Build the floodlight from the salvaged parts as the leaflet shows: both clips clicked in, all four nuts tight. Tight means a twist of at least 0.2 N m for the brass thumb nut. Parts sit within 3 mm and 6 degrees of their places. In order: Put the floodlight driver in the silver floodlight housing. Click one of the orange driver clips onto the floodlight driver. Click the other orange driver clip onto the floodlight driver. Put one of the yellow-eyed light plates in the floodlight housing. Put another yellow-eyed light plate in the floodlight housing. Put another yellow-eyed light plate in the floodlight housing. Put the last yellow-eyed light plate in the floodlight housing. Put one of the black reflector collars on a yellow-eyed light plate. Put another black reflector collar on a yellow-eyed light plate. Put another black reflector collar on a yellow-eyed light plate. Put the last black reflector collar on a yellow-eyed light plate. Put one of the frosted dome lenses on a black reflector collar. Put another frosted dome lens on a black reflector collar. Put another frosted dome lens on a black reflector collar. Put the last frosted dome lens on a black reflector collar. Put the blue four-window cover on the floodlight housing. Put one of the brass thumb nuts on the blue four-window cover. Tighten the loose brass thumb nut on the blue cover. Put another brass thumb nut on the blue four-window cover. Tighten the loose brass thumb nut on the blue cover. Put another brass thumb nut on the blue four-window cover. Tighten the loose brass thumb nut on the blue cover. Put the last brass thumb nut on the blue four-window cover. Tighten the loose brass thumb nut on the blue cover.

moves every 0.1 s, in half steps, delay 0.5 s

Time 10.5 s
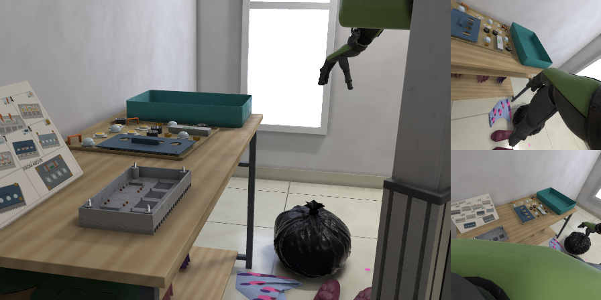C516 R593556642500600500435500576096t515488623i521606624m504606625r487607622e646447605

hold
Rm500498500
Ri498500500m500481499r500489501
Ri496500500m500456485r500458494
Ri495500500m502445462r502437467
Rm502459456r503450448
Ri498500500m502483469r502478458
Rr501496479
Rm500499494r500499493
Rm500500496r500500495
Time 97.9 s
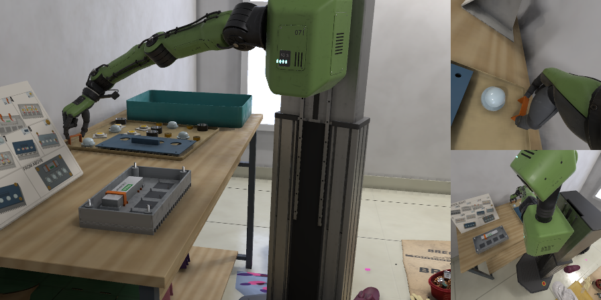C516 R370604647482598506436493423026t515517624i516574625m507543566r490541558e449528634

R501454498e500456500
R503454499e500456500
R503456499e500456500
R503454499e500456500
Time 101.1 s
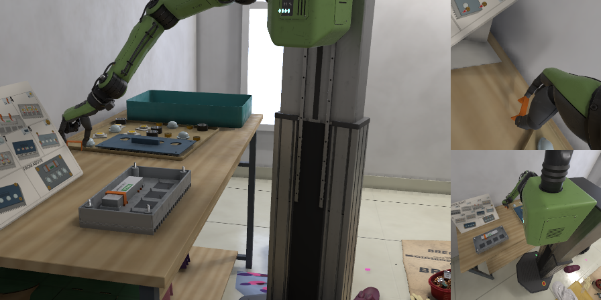C516 R385600607483597516402485488027t515517624i516574625m507544563r490542556e453502637

R575482473495532502500
R575480473495532502500
R571478475496530500500
R565476477496528500500
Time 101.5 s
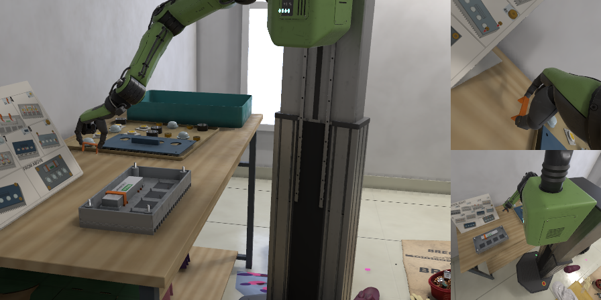C516 R401598600482597517403480514027t515517624i516574625m507544563r490542556e458508639

R556478481494526499500
R550480484496522500500
R543482488497518498500
R536486488497516498500
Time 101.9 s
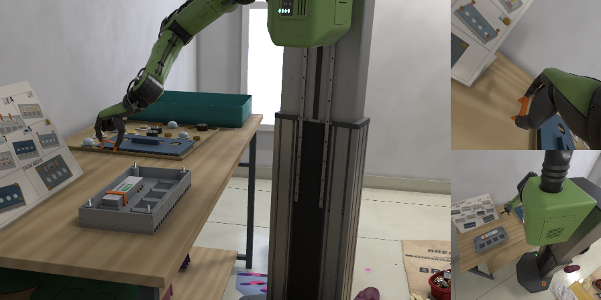C516 R417593594484597517409479537027t515517624i516574625m507544563r490542556e465517640

R528488490497512498500t503515498i501486498m500501500r500501500
R522490494498508499500
R512496495498506499500
hold
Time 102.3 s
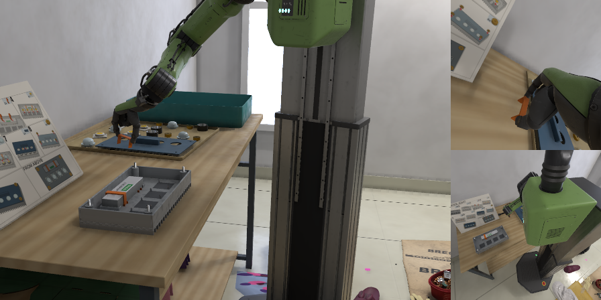C516 R429589590488598516417481553027t515517624i516574625m507544563r490542556e470525638

R500500500t500515497
hold
hold
hold
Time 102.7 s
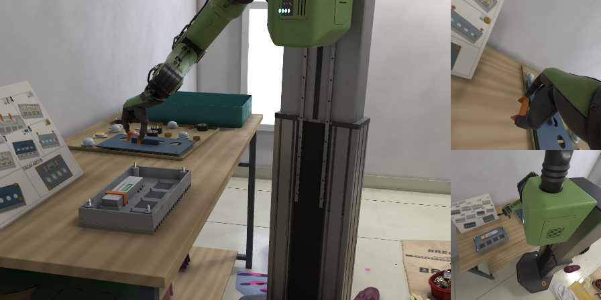C516 R435586588490598515422483560027t517517624i515575626m506545563r490543556e473528637

B500500503
B500500514
B500500530
R499498497 B500500545
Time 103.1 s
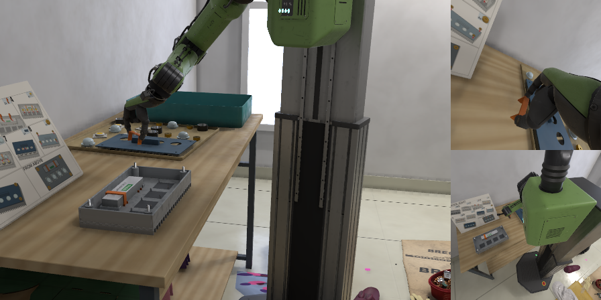C516 R435586588490598515422483561027t516518624i515575626m506545563r490543556e473528637

Rt499514498i501485497 B500500556
B500500565
R501500498 B500500571
B500500572
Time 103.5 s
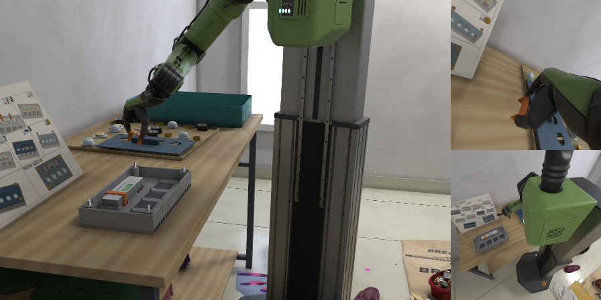C516 R434586585489598514421483559027t516518624i515575626m506545563r490543556e470528634

B500500569
B500500563
B500500554
B500500542
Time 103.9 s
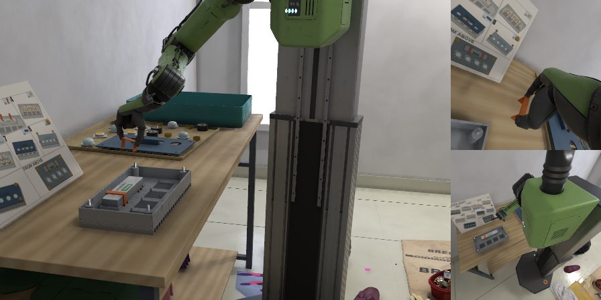C516 R434586563487598512412483544027t515517624i514574626m506545563r490543556e461528616

B500500527
R499500502 B500500512
R500500504
hold
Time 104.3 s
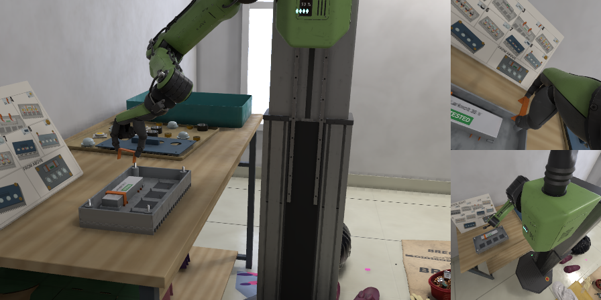C516 R439586538485598510405483526027t515517624i514574625m506545563r490543556e454529596

hold
hold
R502516497499500497500
R502530497499502493500
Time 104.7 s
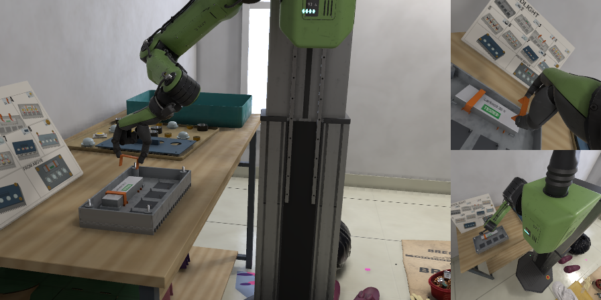C516 R442586530484598509403483519027t515517624i514574625m506545563r490543556e453528591

R503530499499502493500
R501524498
R500518500497500496500
R500512500
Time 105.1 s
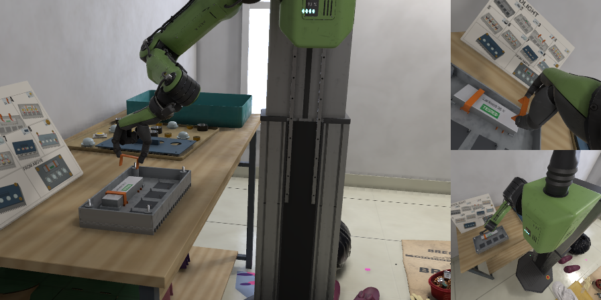C516 R442586531484598508403483519027t515517624i514574625m506545563r490543556e454529592

R500506500
hold
R501500498
hold
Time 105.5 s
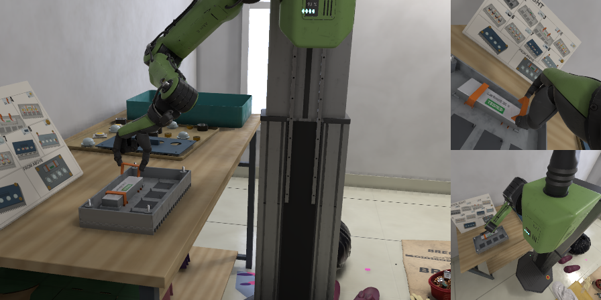C516 R442593530489599508403487520027t515517624i514574625m506545563r490543556e456531592

hold
R500510500501500498500
R500520500500500496500
R500520500
R500516500499500497500
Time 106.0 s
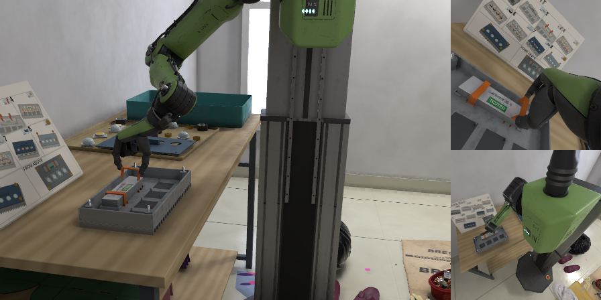C516 R442594530490599507403488520027t515517624i514574625m506545563r490543556e457532592

R498512499t500515497i503485497
R500508500
R500504500
R500502500500500500500
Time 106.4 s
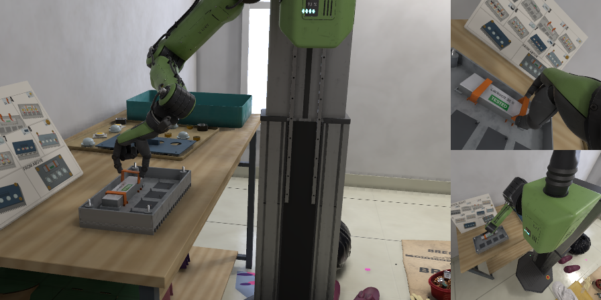C516 R442597530492599508403490520027t515517624i514574625m506545563r490543556e458533592

hold
hold
R501502498
R501504498500502500500
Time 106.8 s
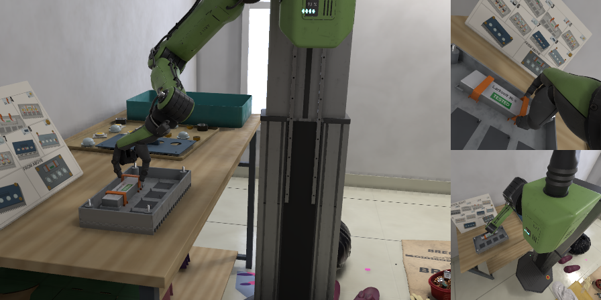C516 R442599530493599507402491520027t514517624i516574626m506545563r490543556e459534592

hold
R500502500
R501502503500500500500
R501504503t502515498i500486497
R501502503
R501502503
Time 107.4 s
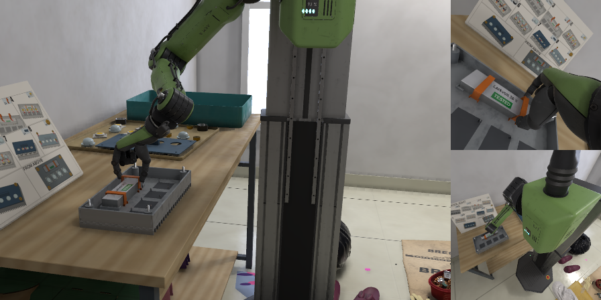C516 R442600530493599507403492521027t514517624i516574626m506545563r490543556e459534592

R501502503
R500504500
R501504498501500498500
R501504498
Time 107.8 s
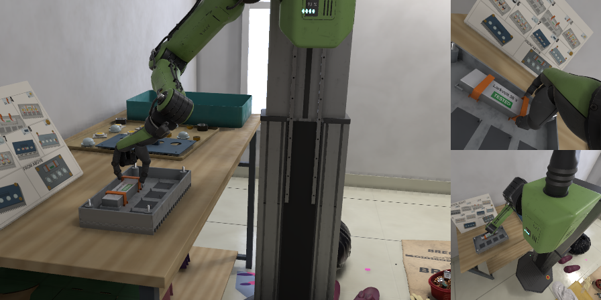C516 R442600530493600507403492521027t514517624i515574625m506545563r490543556e459534592

hold
R500500500
hold
hold
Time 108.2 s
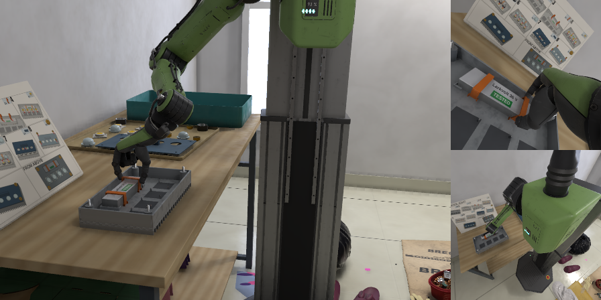C516 R442601531494600507403492521027t514517624i515574625m506545563r490543556e460535592

Rt501508499i501493499
Rt500501500i500500501
Rt500498500i500501500
Rt500497500i500503500
Rt500498500
hold
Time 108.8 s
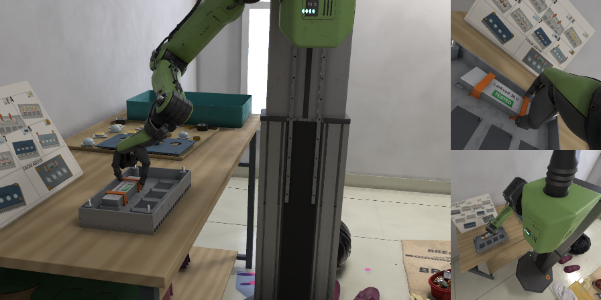C516 R442601530494600508403493521027t515517624i515574625m506545563r490543556e460535592

R500498500t500501500
R500492500499498502500t500501500i500503500
R500488500499496502500i500503500
R501486498499496502500i500504500
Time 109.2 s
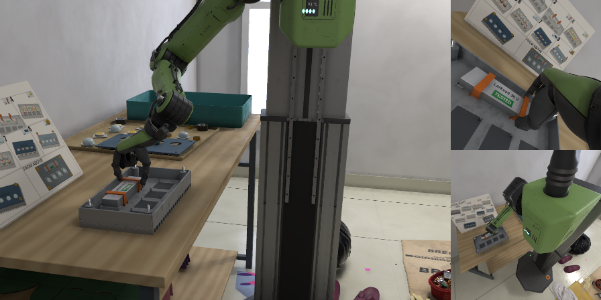C516 R442601530494600508403492521031t515514624i515575625m506545563r490543556e460535592

R501486498499496502500i500502500
R502490497m500499505r500498504
R501494498i500499500m500500506r500499505
R501498498t500501500m500500506r500499505
Rm500500506r500499505
